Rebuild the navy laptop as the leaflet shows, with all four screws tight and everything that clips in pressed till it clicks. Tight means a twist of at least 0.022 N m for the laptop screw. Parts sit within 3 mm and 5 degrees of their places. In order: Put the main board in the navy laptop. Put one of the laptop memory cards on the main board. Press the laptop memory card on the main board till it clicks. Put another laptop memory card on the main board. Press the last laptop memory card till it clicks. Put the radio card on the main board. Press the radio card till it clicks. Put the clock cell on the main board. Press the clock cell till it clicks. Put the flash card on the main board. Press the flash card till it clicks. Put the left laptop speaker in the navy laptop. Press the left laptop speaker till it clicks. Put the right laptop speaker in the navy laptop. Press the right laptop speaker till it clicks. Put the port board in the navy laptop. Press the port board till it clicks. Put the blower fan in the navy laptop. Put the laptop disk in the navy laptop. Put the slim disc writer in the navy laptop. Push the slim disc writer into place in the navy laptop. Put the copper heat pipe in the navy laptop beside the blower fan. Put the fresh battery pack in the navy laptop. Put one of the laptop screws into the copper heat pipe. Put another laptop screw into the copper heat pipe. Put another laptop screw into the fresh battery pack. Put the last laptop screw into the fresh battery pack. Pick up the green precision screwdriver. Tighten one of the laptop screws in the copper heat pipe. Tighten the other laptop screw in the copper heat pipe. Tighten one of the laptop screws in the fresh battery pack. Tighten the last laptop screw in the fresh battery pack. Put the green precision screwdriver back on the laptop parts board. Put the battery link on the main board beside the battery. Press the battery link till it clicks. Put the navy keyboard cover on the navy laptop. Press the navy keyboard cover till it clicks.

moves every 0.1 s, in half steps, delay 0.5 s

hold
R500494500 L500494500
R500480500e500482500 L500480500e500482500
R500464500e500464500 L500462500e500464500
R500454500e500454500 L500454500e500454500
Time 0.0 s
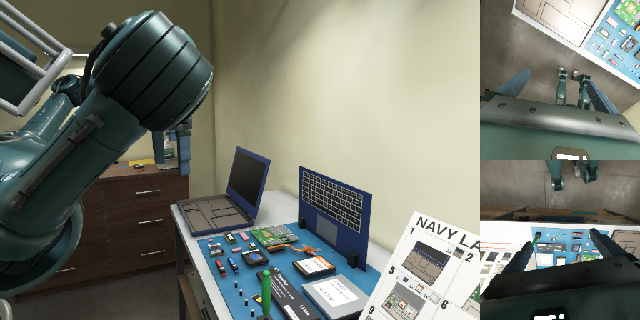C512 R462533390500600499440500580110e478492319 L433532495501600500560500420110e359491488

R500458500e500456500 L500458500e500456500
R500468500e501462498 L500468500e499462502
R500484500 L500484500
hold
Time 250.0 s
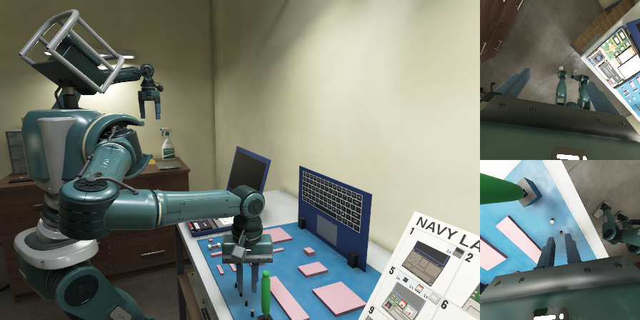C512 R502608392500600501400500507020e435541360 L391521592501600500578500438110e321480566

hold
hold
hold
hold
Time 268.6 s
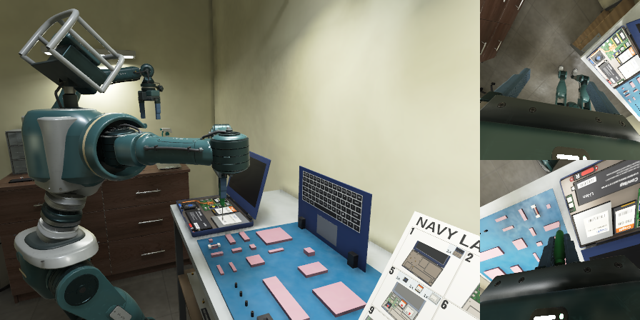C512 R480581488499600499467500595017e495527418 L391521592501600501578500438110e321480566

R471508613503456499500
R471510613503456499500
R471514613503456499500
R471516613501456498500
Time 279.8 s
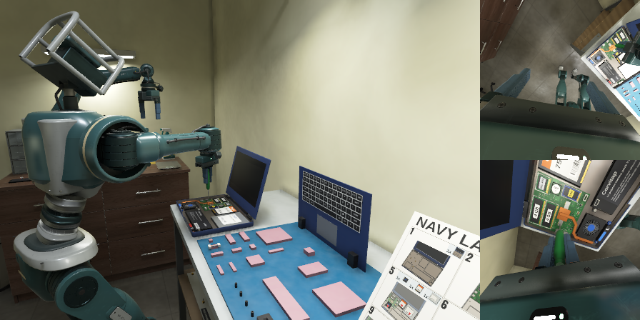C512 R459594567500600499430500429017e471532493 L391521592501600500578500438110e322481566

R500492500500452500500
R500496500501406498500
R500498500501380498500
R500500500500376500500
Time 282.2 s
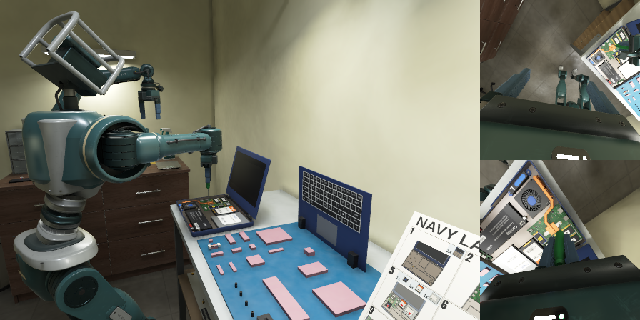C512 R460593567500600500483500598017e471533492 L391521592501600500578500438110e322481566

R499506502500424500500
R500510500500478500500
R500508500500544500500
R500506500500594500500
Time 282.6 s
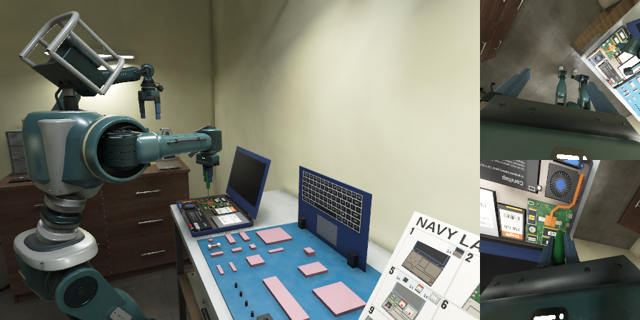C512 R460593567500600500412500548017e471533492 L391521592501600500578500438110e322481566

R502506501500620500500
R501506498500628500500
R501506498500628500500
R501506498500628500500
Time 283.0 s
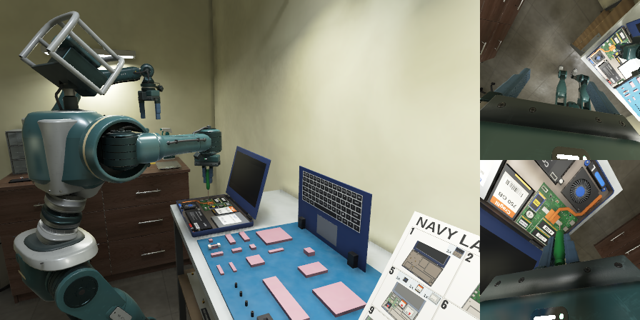C512 R460594567500600500404500529017e471533493 L391520591501600500578500438110e322481566

R500506500499628502500
R500506500500628500500
R500506500500628500500
R498506499502626501500
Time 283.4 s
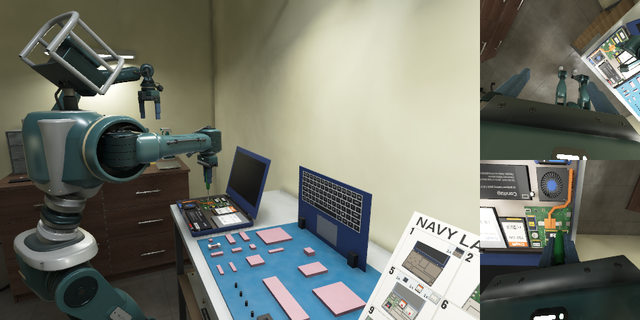C512 R460594567501600500460500592017e471533493 L391521591501600500578500438110e322481566

R498506499502626501500
R500506500500628500500
R499506502499628502500
R499506502500628500500
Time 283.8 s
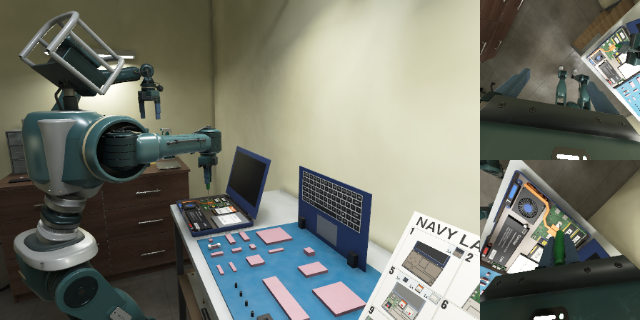C512 R460594566500600499547500588017e471534493 L391521591501600500578500438110e322481566

R497506501502628501500e504494497
R499506502502628501500
R499506502502626501500
R499506502500626500500
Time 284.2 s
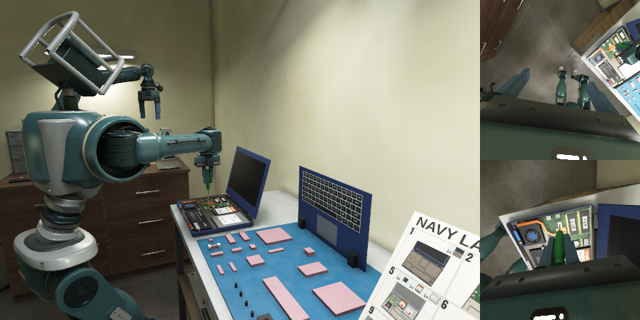C512 R460594566500600499598500518017e471534493 L391521591501600500578500438110e322481566

R499506502500628500500
R501506503500628500500
R501506503500628500500
R501506503500628500500
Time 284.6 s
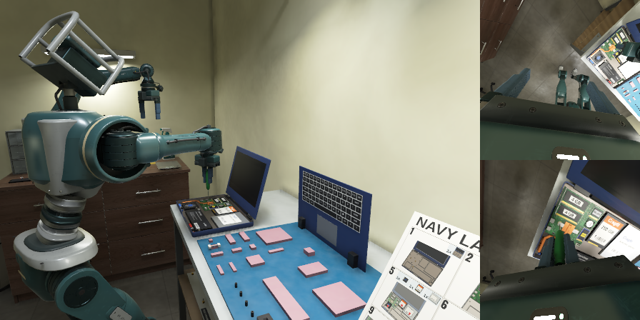C512 R460594566500600500575500434017e471533492 L391521591501600500578500438110e322481565

R502506501500628500500
R502504501500618500500
R502504501500578500500
hold
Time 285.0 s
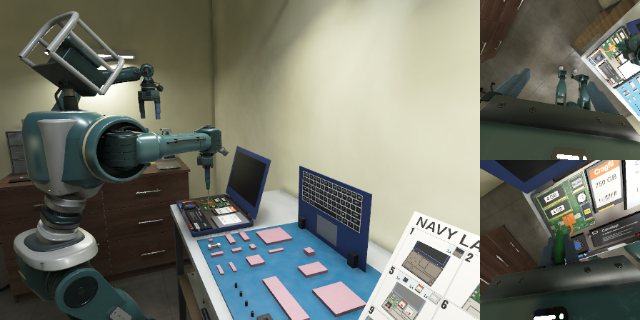C512 R459594566500600500495500400017e471533493 L391520591501600500578500438110e322481565

hold
hold
R500498500
R500494500501494498500
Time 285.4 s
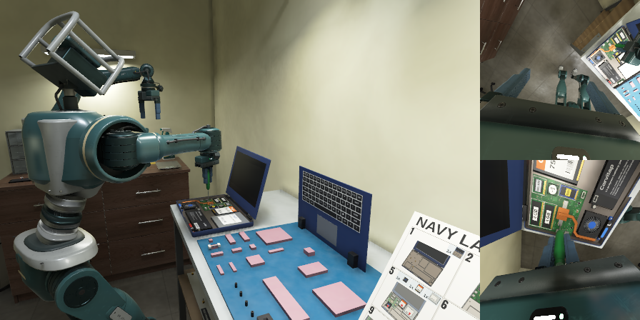C512 R460594567500600500428500431017e471533493 L391521592501600500578500438110e322481565

R500492500501452498500
R500496500500406500500
R500498500500382500500
R498500499500376500500
R499500497500374500500
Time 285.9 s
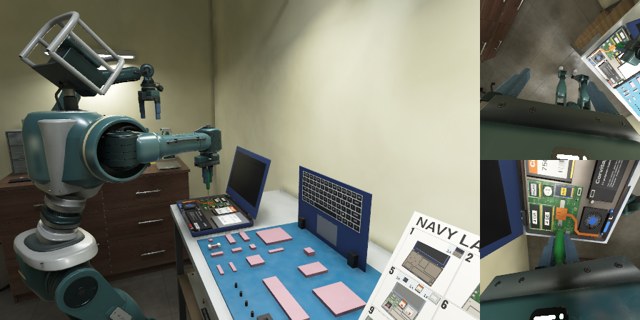C512 R460594567500600500427500432017e471532493 L391521592501600500578500438110e322481565

R501500498500374500500
R501500498500376500500
R501500498500376500500
R501500498501374498500
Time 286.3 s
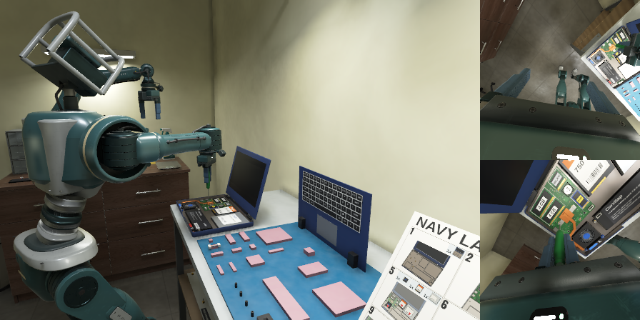C512 R459593567500600500494500400017e471532493 L391521592501600500578500438110e322481565

R502500501503374499500
R502500501500376500500
R502500501500376500500
R500500500500374500500
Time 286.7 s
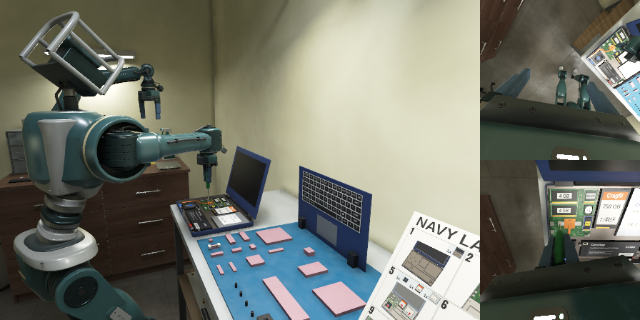C512 R459593566500600499575500433017e471533492 L391521592501600500578500438110e322481565

R500500500500374500500
R502500501500374500500
R502500501500376500500
R500500500501376498500
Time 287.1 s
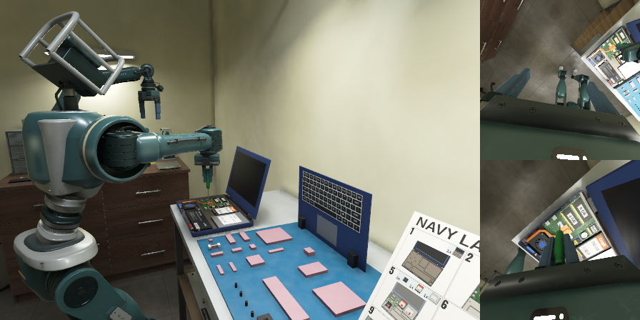C512 R460593566500600500599500517017e471533492 L391521592501600500578500438110e322481565

R500500500501374498500
R500500500500374500500
R501500503500376500500
R499500502500376500500
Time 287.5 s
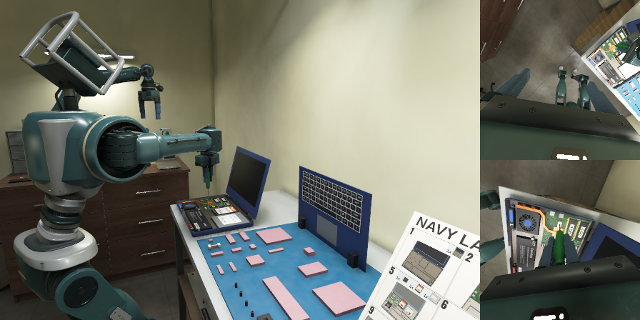C512 R460593566500600500548500588017e471533492 L391521592501600500578500438110e322481565

R499500502500374500500
R497500501500374500500
R497502501501382498500
R500506500501424498500
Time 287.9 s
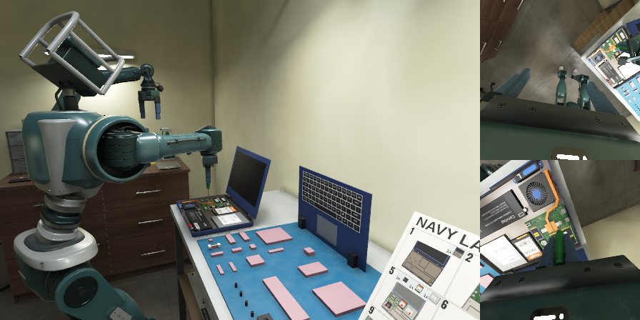C512 R460593567500600500461500592017e471533492 L391521592501600500578500438110e322481565

R501510498500478500500
R501508498500546500500
R502506501500596500500
R502506501500620500500
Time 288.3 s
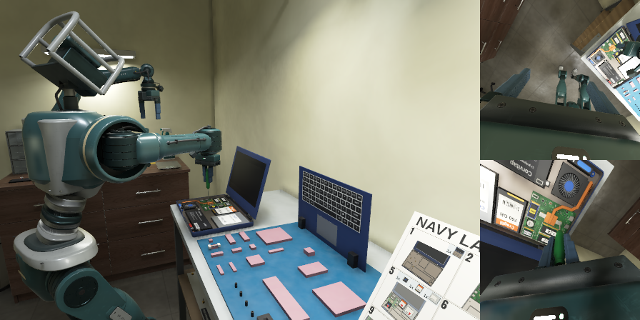C512 R460593567500600500404500529017e471533493 L391521592501600500578500438110e322481565

R502506501499626502500
R501506498500628500500
R501506498500628500500
R501506498500628500500
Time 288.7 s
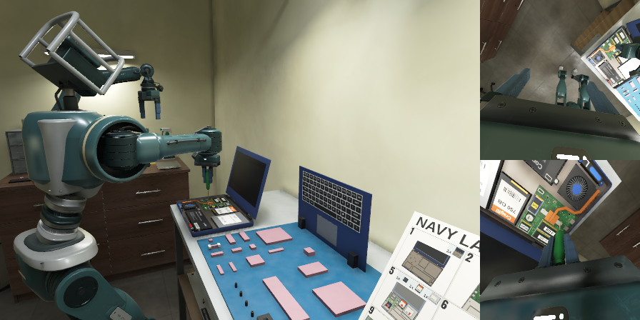C512 R460594567500600500412500547017e471534493 L391520591501600501578500438110e322481565

R500506500499628502500
R500506500500628500500
R498506499500628500500
R498506499500626500500
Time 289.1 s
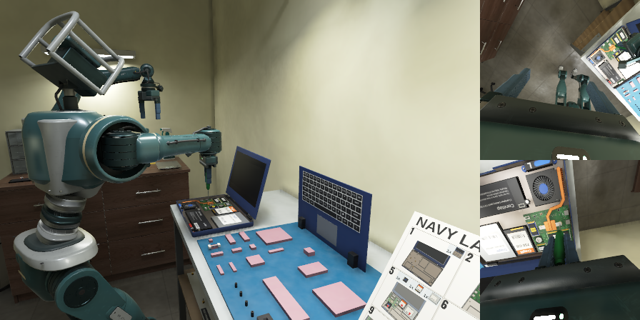C512 R460594566500600500482500598017e471534493 L391521591501600500578500438110e322481565

R500506500502626501500
R500504500500628500500
R499504502500628500500
R499504502500628500500
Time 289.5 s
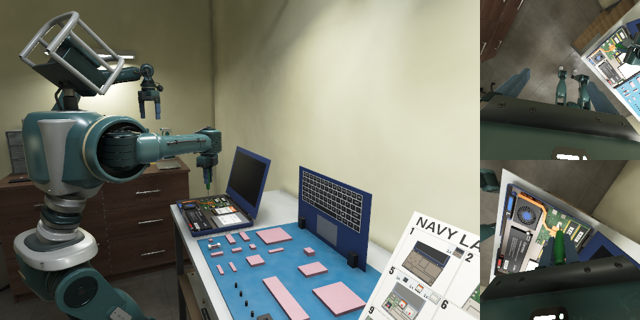C512 R460594566500600499566500575017e471534493 L391521591501600500578500438110e322481565

R499504502502628501500e502496501
R499504502502628501500
R499504502500626500500
R499504502500626500500
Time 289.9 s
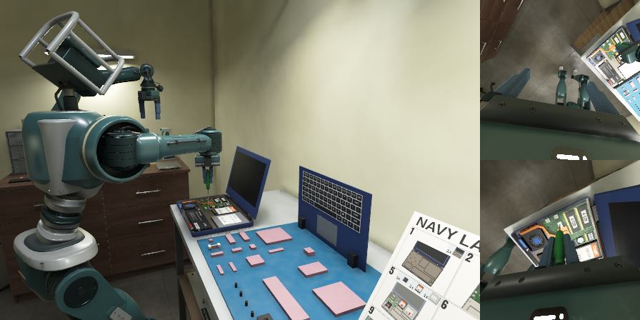C512 R460594566500600499600500496017e471534493 L391521592501600500578500438110e322481565

R499504502500628500500
R501504503500628500500
R501504503500628500500
R501504503500628500500
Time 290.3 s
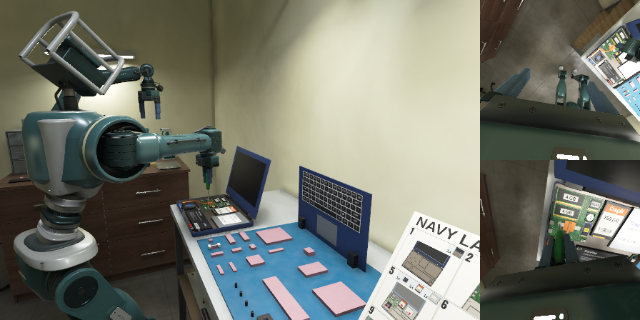C512 R459594566500600500559500419017e471533493 L391520591501600501578500438110e322481565

R502504501500618500500
R502504501502578501500
hold
hold
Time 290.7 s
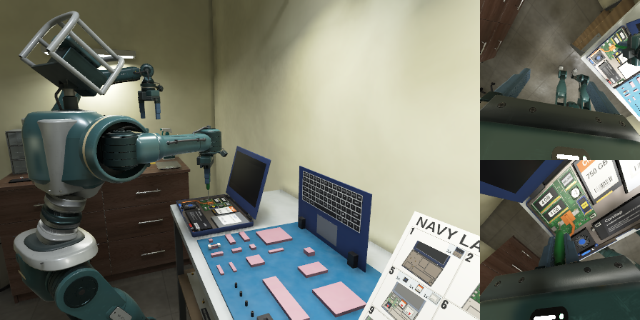C512 R459594567500600500473500404017e471533493 L391521591501600500578500438110e322481565

hold
R499498502
R500494500500494500500
R500492500500452500500
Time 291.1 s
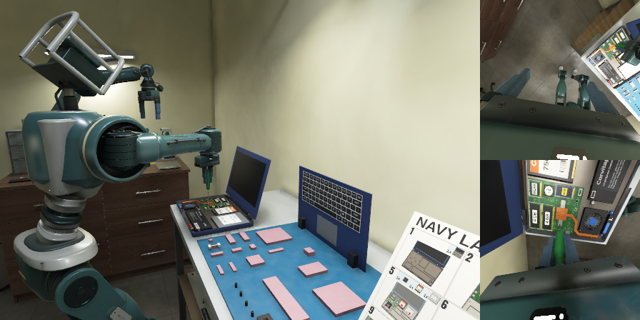C512 R460594567500600500426500433017e471534493 L391521591501600500578500438110e322481566

R500496500501406498500
R500498500501380498500
R500500500501376498500
R501500498500376500500
R499500497500374500500
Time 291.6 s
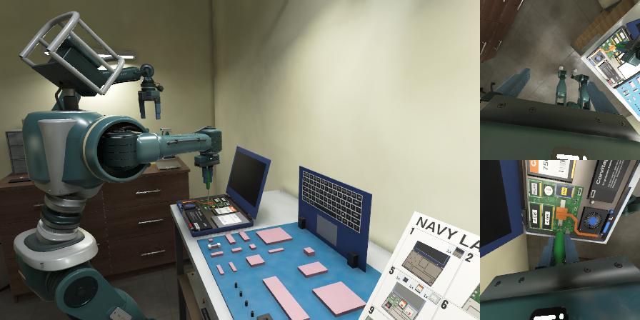C512 R460593567500600500435500424017e471533492 L391521592501600500578500438110e322481566

R501500498500374500500
R500500500501376498500
R500500500501376498500
R501500498500374500500
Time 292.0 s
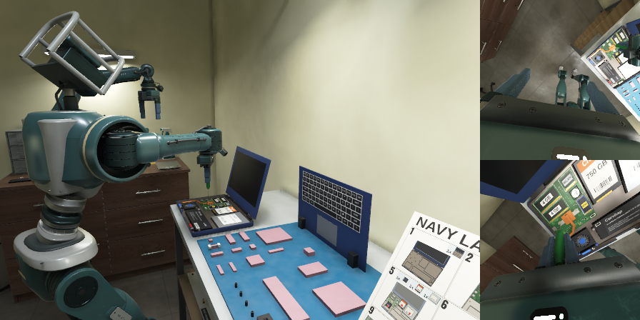C512 R459593567500600500517500401017e471533492 L391521592501600500578500438110e322481565

R503500499500374500500
R502500501500376500500
R500500500501376498500
R500500500501374498500
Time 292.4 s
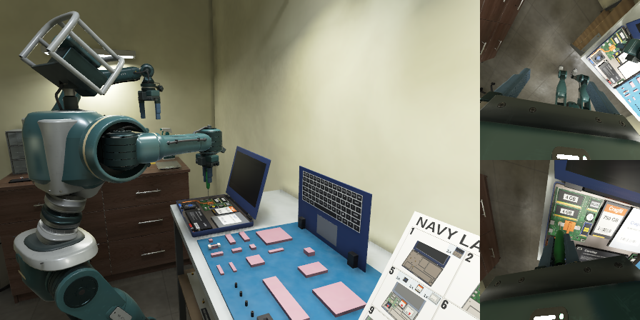C512 R459593566500600500588500452017e471533492 L391521592501600500578500438110e322481565

R502500501500374500500
R502500501500376500500
R500500500500376500500
R500500500501374498500
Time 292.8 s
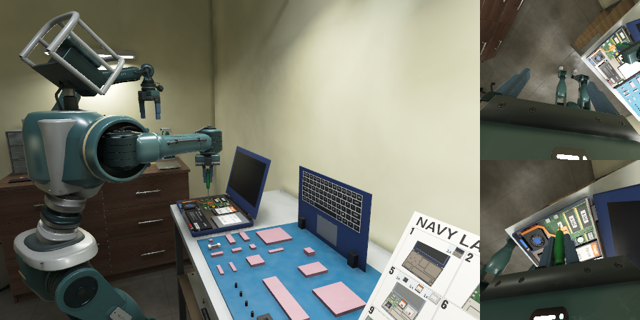C512 R460593566500600500592500538017e471533492 L391521592501600500578500438110e322481565

R502500501500374500500
R501500503500374500500
R499500502500376500500
R497500501501376498500
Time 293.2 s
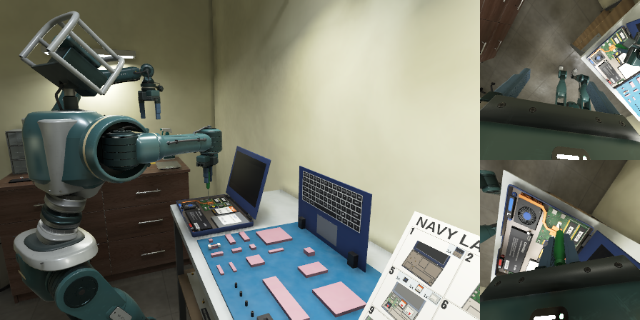C512 R460593566500600500527500596017e471533492 L391521592501600500578500438110e322481565

R497500501501376498500
R500500500500382500500
R500506500500424500500
R500512500500478500500
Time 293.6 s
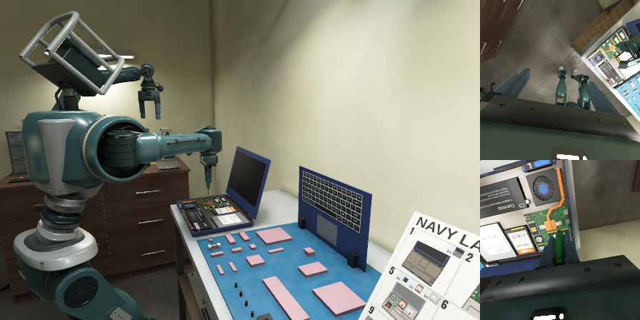C512 R460593567500600500442500581017e471533492 L391521592501600500578500438110e322481566

R500510500500544500500
R500508500500596500500
R500508500500622500500
R500508500500626500500
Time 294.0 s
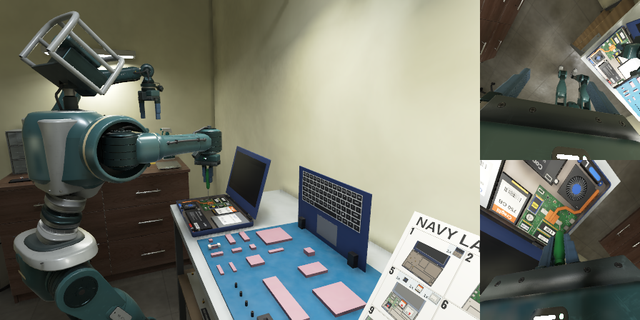C512 R460594567500600500402500518017e471534492 L391521592501600500578500438110e322481566

R501510498499626502500
R501510498499626502500
R501510498500628500500
R500512500500628500500
